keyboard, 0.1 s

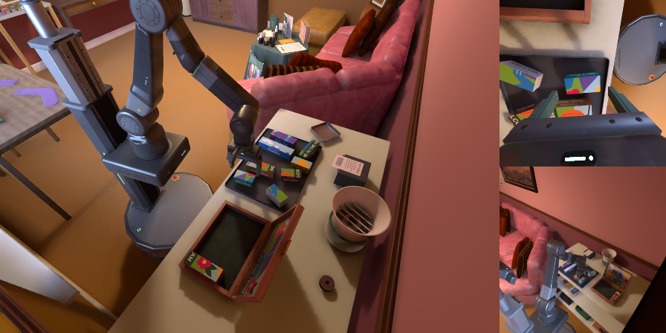R -21 689 585, 0 100 0, -93 0 37, 96. Base. Camera 768, 0 76 65, 100 0 0

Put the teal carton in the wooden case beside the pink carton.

> a1 f6 s1
